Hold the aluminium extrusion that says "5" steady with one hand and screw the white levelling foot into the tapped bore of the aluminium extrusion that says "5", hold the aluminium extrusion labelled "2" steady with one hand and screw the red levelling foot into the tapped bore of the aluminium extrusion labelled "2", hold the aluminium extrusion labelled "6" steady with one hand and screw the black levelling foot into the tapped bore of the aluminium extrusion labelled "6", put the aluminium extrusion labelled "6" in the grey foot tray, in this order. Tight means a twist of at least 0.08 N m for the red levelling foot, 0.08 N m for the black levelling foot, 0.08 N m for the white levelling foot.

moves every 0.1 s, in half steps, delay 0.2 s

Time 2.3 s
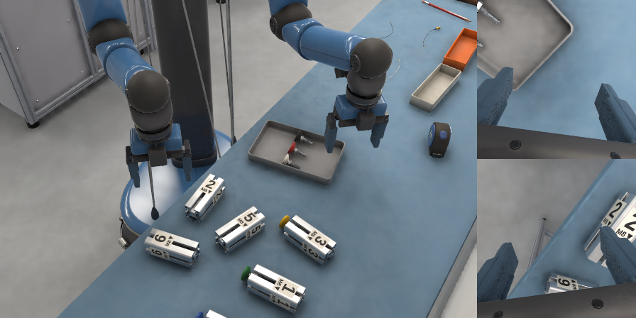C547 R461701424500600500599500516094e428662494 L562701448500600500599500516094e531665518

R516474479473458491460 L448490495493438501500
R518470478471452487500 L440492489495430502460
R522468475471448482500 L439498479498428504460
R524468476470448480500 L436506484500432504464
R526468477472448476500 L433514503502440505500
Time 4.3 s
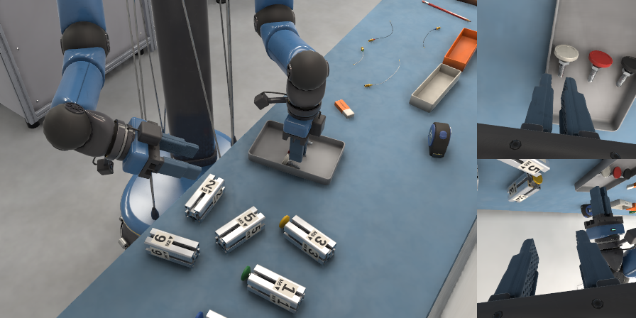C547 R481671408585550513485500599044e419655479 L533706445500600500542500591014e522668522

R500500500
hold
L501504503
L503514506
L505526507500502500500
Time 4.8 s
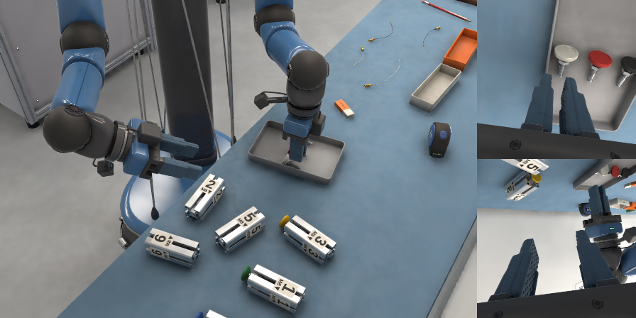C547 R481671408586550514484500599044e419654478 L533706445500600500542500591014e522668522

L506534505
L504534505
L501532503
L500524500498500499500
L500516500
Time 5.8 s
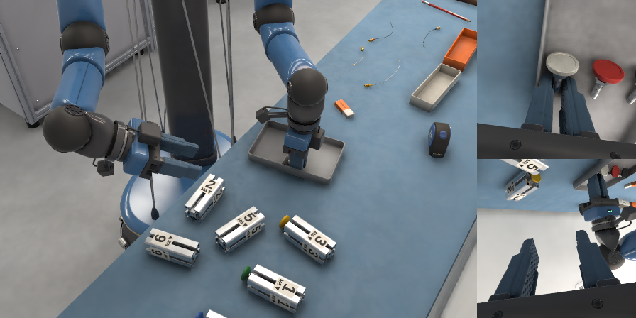C547 R481671408586550514484500599044e419654478 L534717447500600500542500591014e521669525

hold
L500500500
hold
hold
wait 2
L500482500
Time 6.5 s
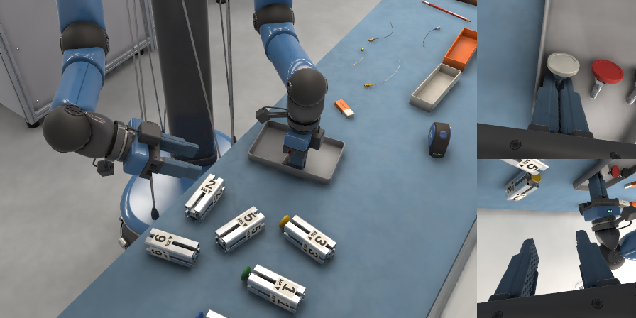C547 R481671408586550514484500599044e419654478 L534717447500600500542500591006e521669525

L500458500
L503426490496500500500
L505398473488500498500
L497396446484492501500
L479414419485480508500
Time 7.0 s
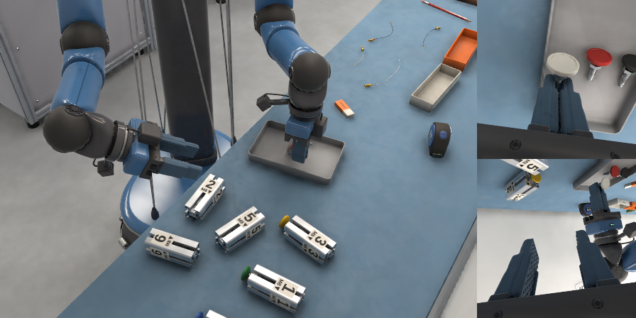C547 R481671408586550514484500599044e419654478 L534708446500600498542502591006e522668524

R500500500 L464442413493468514500
L454472424503462520500
L447492438510460523500
L445498451517458524500
R514506503 L444498460517462520500
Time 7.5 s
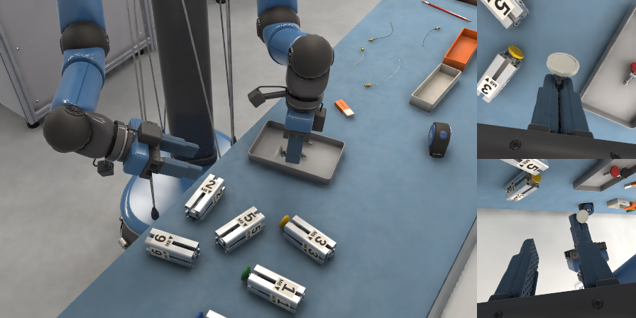C547 R481671408586550514484500599044e419654478 L526688425492599490517511598006e523661506

R535520507 L445498462512468515500
R558534510 L451500468506476510500
R575544512 L458500476501486507500
R575544512499502502500 L472500485498492504500
R561536512 L487498495
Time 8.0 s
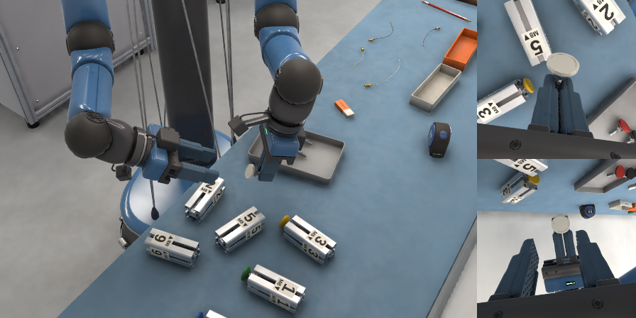C547 R491677410586550515483500599044e422654479 L511688414479598497486500599006e521653493

R543524509
R522512505
R509504500 L500500500
R504502502
hold
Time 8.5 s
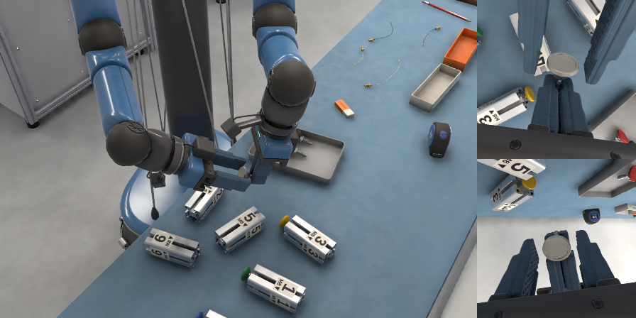C547 R503684412585550514484500599044e428654480 L509688413478597496484500599006e519652492

R500500500
hold
R500498500500500500460
R499498502500500500460
R499500502500500500460
hold
R500500500
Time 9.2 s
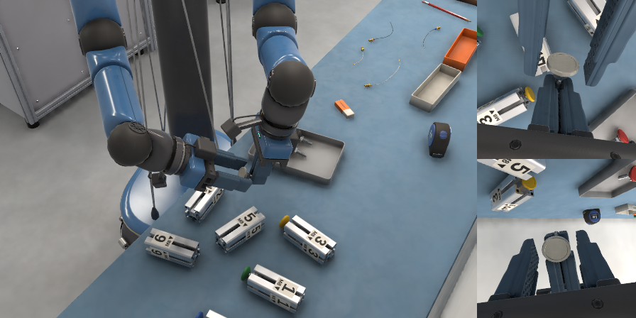C547 R504684412585550513484500599044e428654480 L509688413478597496484500599006e519652492

R500498500500500500465
hold
hold
L500500500500500500500
hold
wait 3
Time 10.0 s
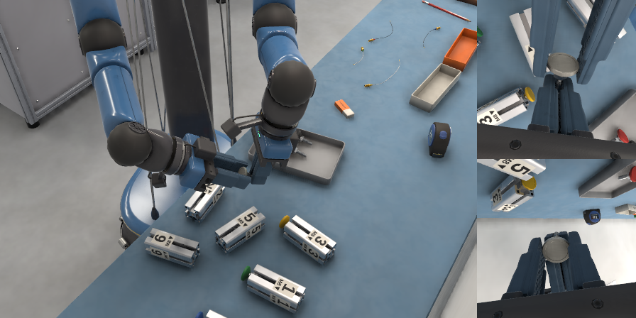C547 R504684412585550513485500599028e428654480 L509688413478597497484500599006e519652492

hold
R499498502
hold
hold
L500500500500500500540
L500500500500500500540
L500500500500500500540
L500500500500500500540
L500500500500500500540
L500500500500500500540
L500500500500500500532
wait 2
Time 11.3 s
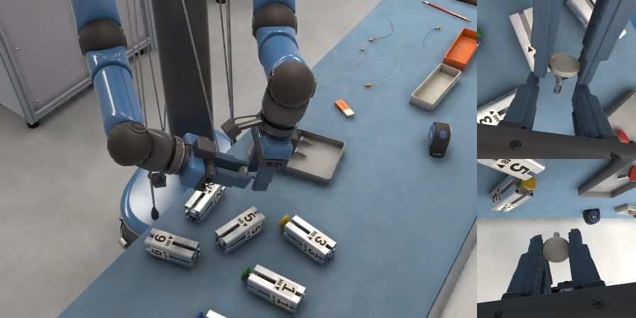C547 R503684412585550514484500599028e428654480 L509688413478597497484500599046e519652492

hold
R496496500
R475486500496496500500
R454474505488492498500 L500500500499498497500
R434462522476486494500 L497500496501494489500
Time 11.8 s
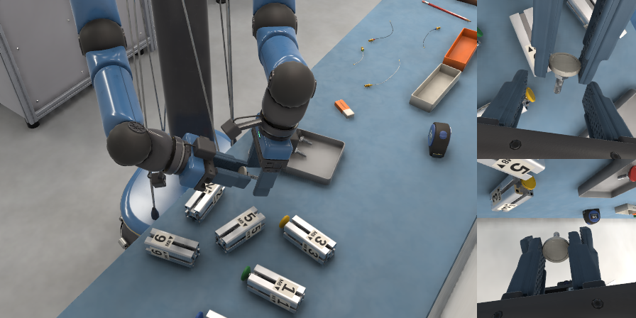C547 R503684412585550513484500599028e428654480 L509688413478597497484500599064e519652492

R422456540465480493500 L489502490505484482500
R427460557459474492500 L473504474506468480500
R439468565455472492500 L459508458506454480500
R454478562459474492500 L453518453507448483500
R468486553467478494500 L454530453506450489500
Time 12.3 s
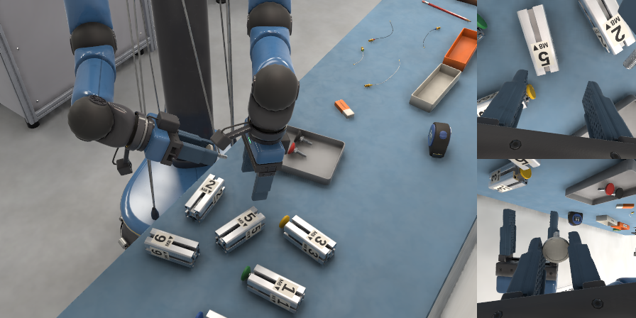C547 R488675418585550513473522594028e420661489 L507689411487599497475499597064e516650489

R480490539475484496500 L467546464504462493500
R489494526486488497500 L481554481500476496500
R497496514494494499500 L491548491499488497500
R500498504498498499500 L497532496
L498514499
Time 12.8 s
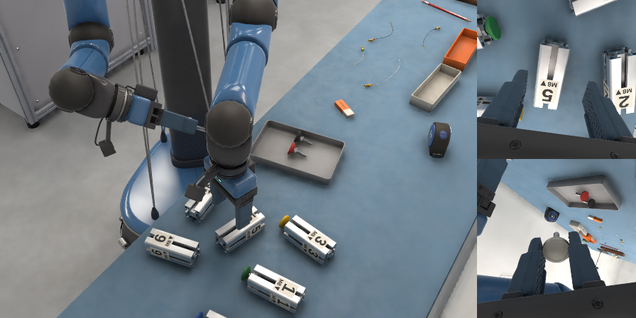C547 R477671432585550513458551575028e416666500 L496698400500600501438499578064e508638478

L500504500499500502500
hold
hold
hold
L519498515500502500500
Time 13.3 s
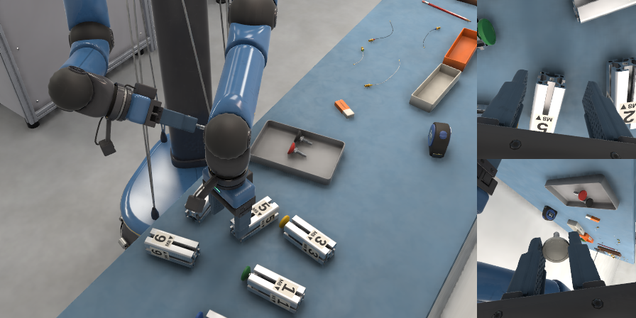C547 R477670433585550514457552574028e416666500 L496704399500600500435500576064e507637478

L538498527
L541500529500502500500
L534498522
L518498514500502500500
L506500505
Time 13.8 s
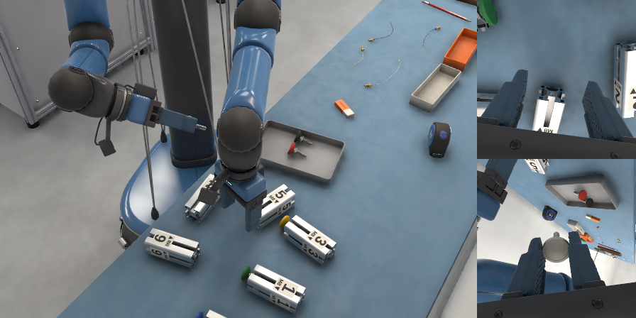C547 R477670433585550514457552574028e416666500 L502703403500600500436500577064e511643483

hold
hold
L520498517
L539498534
L541500538
